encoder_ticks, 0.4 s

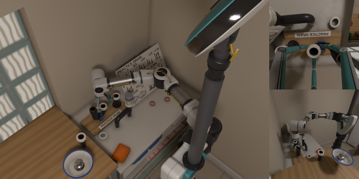R joints 94 21 -97 73 92 -83 -5, 709 -95 117, 0 0 -100, 54 84 -1, 62, tips 0 -37 199, 32 18 200, -32 18 200. Torso joints 311. Base. Camera -141 495 1522, 44 -46 -77, -72 -69 0
3113,2286,940,2881,3090,1102,1992,62,0,-37,199,32,18,200,-32,18,200,311,0,0,2048

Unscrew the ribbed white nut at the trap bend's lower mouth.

3113,2288,940,2883,3090,1103,1992,55,0,-32,199,27,15,200,-27,15,200,311,0,0,2048
